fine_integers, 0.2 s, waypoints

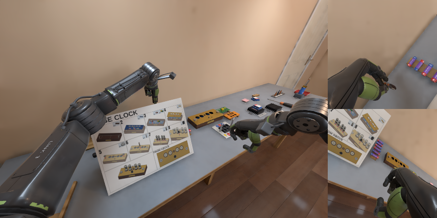R 481 -197 977, -1 -1 -100, 86 51 -1, 17, tips 17 24 106, 17 70 108, 6 44 74, -10 41 66, -22 39 60. L 703 198 1006, 1 -3 -100, -94 -34 0, 2, tips 15 -38 124, 24 -58 126, 6 -52 124, -10 -43 56, -22 -42 51. Base. Camera 111 18 1328, 84 18 -52, 21 -98 0
48051,-19714,97731,-15570,-27243,223,1724,1720,2445,10642,1682,6980,10809,642,4359,7380,-1031,4054,6620,-2172,3864,5978,70292,19830,100607,25512,-17995,324,170,1490,-3829,12404,2369,-5771,12559,601,-5227,12436,-990,-4272,5564,-2216,-4209,5067,0,0,0

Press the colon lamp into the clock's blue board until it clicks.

48060,-19677,97730,-15676,-27160,249,1695,1710,2386,10664,1630,7051,10806,642,4399,7310,-1035,4060,6621,-2142,3861,5987,70266,19693,100655,25511,-18002,319,0,1851,-4848,12090,2198,-4800,12210,607,-5183,12402,-1005,-4220,5622,-2151,-4136,5132,-24,50,1
